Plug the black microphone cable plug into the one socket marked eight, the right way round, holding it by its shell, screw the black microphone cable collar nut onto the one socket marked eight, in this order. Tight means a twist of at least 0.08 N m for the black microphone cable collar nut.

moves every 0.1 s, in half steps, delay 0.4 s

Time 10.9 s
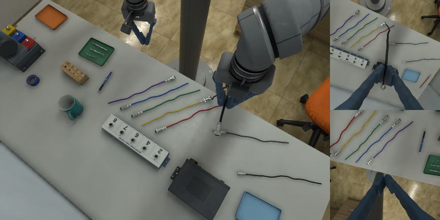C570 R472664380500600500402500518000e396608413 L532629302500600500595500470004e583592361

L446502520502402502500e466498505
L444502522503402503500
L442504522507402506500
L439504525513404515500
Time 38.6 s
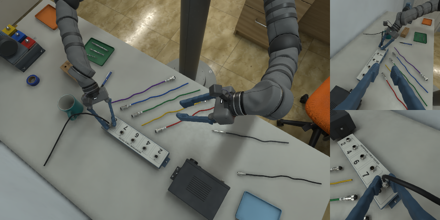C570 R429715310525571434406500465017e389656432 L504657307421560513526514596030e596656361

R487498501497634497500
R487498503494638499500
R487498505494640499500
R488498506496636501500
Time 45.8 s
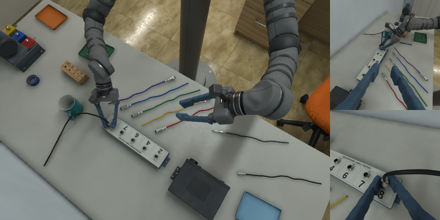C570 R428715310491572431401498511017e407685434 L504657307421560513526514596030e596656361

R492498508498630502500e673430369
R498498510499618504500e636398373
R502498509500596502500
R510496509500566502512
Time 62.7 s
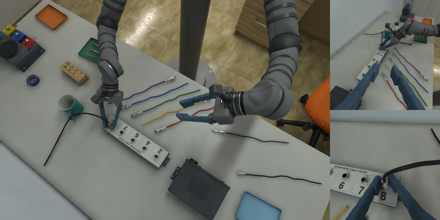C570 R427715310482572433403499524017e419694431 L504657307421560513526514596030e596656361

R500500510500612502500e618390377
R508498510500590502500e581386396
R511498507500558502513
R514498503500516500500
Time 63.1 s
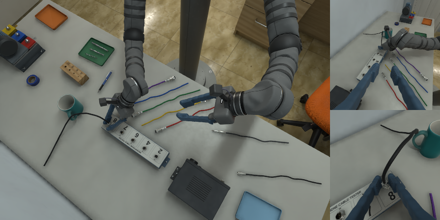C570 R425715311437572469456500590016e452696412 L504657307421560513526514596030e596656361

R513498497498474500500
R510498494498436498500
R502502492500408500500e412610607
R504502491500386500500e369602624
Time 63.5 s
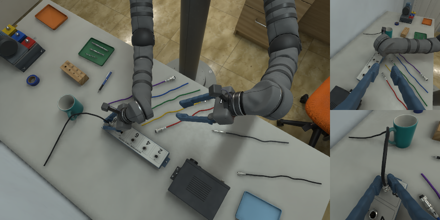C570 R423715312429570502502500600013e467679395 L504657306421560513526514596030e596656361

R508500492500372500500e330576631
R514500493500362500500e304540632
R517500496500358502500e289500626
R519500496500356500500
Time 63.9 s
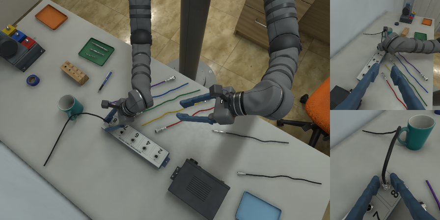C570 R424715311433571478470501595028e463689403 L504657307421560513526514596030e596656361

R518500500500358500500
R516500504500364498500
R511500507500372498500
R505498507499390496500
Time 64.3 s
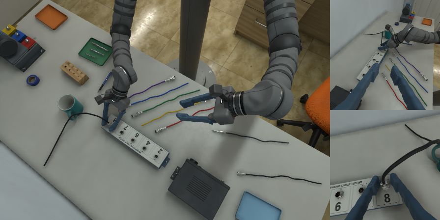C570 R426715309464571439414499551028e435698423 L504657307421560513526514596030e596656361

R499496506497412495500
R495496505498448498485
R494496501498488500500 L500500500
R492498498500532500500e506512512
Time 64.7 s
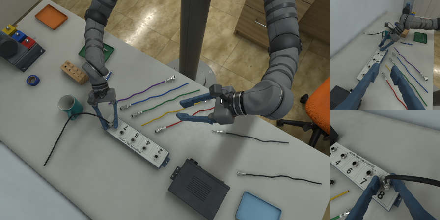C570 R429715309513572432402499480027e408687434 L504657307421560513526514596030e596656361

R495502497502570500500e525538516
R491502496500596500500e554558506
R488502497500616500500e590576482
R488500499498630498493
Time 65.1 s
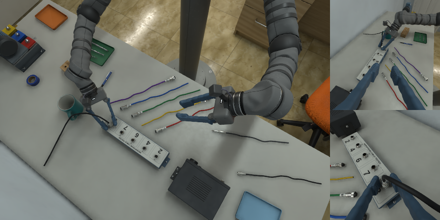C570 R429715310532571437411500455019e402680434 L504657307421560513526514596030e596656361

R485500501497638497504
R485500503495640497500
R487500505494642499500
R488500506496640499500
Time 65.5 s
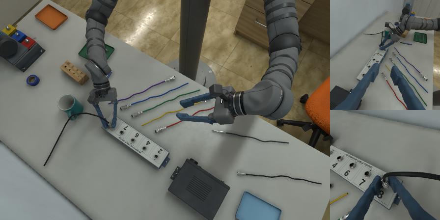C570 R428715310496572430400498504017e409687435 L504657307421560513526514596030e596656361

R490500508498634502500e684440368
R494500509500626502500e649402368
R500498510500606502500
R505498507500582502511
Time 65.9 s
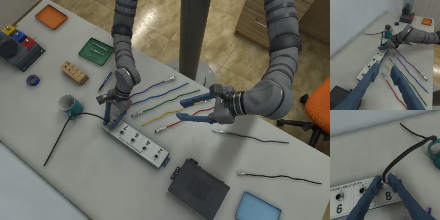C570 R426715310450571451431500572017e437697421 L504657307421560513526514596030e596656361

R509498504500542502500
R510498500498500502500 L500500500
R509498496498458500500
R503498495498424500500e432602593
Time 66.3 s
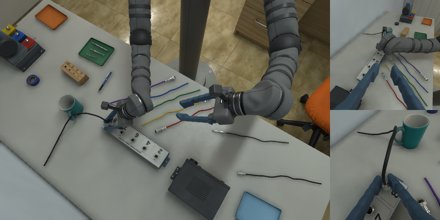C570 R424715312430571494491500600015e463686400 L504657307421560513526514596030e596656361

R500500492500398500500e387606616
R506500491500378500500e347590629
R510500490500366500500e316558632
R514500493500360500500e294518629
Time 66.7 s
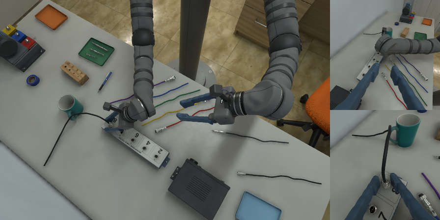C570 R425715312430571493491500600028e467682396 L504657306421560513526514596030e596656361

R517500496500358500500e286476619
R519500498500358500500
R518500502500360500500
R515500506500368498500
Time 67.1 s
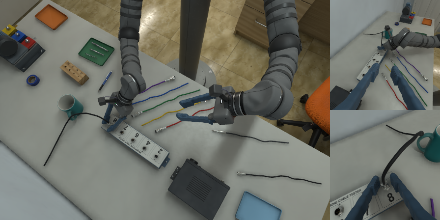C570 R425715310448571453433500574028e446697415 L504657307421560513526514596030e596656361

R508498508498378498500
R503498507499398496500
R497496505497422497500
R493496503497450497500 L500500500
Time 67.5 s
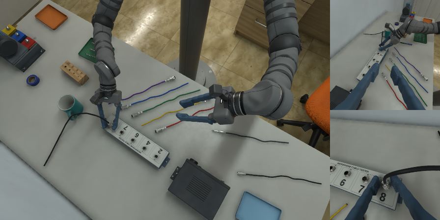C570 R428715309494571430400499507027e415691432 L504657307421560513526514596030e596656361

hold
hold
hold
hold
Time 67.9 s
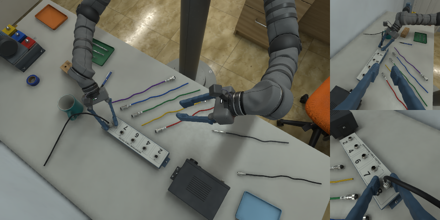C570 R429715310532571437411500455028e402679434 L504657307421560513526514596030e596656361

hold
R498500498500516500485
R498500498502534500500
R498502498502564500500e530546521
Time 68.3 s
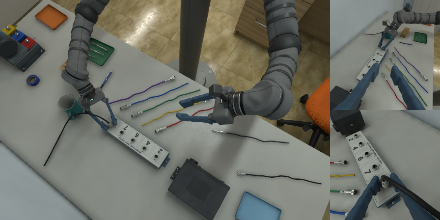C570 R429715310537570439415500448028e401678433 L504657307421560513526514596030e596656361

R494502499502590500500e560574516
R492500498500614500500e595592495
R488498499498628502500e628592468
R485498501496636499500
R485498503496640499493
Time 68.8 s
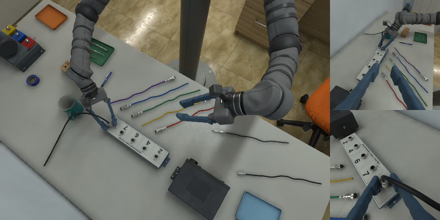C570 R429715310527571435408500461027e401679434 L504657307421560513526514596030e596656361

R487498505496642499504
R487498505496642499500
R490498508498636502500e690452371
R494498509498628502500e657414368
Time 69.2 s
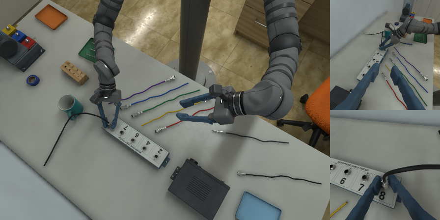C570 R427715310489572431401499515017e419694431 L504657307421560513526514596030e596656361

R498496510499614504500e619390375
R502496509500590502500
R509496506500558502512
R512498503500516500500
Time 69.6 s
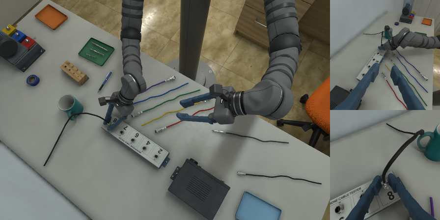C570 R425715311441572464448500585017e452696412 L504657307421560513526514596030e596656361

R506500499500476500500
R501502496500436500500
R500500492500408500500e410610609
R504500491500386500500e369602626
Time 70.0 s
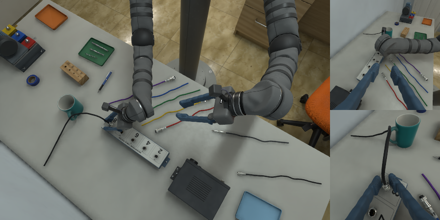C570 R424715312429571500500500600027e467679395 L504657307421560513526514596030e596656361

R508500492500372500500e330576633
R514500493500362500500e303540633
R518500494500358500500e289498626
R519500496500356500500
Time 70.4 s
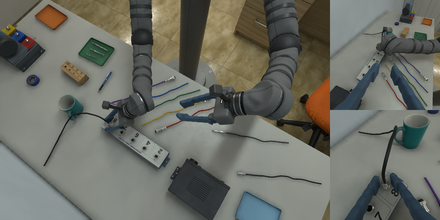C570 R425715311430571488483500599027e463689403 L504657306421560513526514596030e596656361

R518500500500358500500
R516500504500364498500
R513500507498372498500
R505498507497390495500
